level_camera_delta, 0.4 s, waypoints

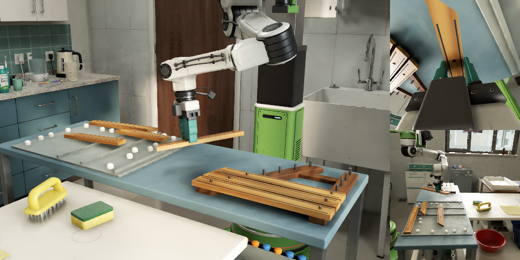R -18 383 1293, 9 99 -11, -45 14 88, 42. Base. Camera 470, 0 27 96, 100 0 0

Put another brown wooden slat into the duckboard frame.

R610500444514548507490 B500500500
